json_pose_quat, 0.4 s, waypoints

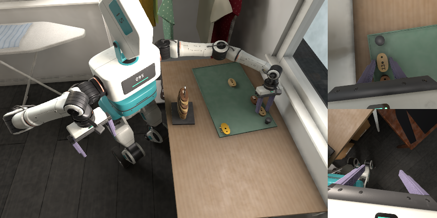R 320 -339 1092, 0 0 -100, 0 -100 0, 128. L 610 517 829, 18 -10 -98, -49 -87 0, 52. Base. Camera 807 -398 1866, -46 38 -80, 66 75 -2
{"right": {"position": [0.320, -0.339, 1.092], "rotation": [0.001, -1.000, 0.000, 0.000], "gripper": 0.128}, "left": {"position": [0.610, 0.517, 0.829], "rotation": [0.027, 0.962, -0.252, 0.101], "gripper": 0.052}, "base": [0.000, 0.000, 0.000]}

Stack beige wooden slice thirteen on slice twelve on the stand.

{"left": {"position": [0.610, 0.517, 0.821], "rotation": [0.027, 0.962, -0.252, 0.102]}}
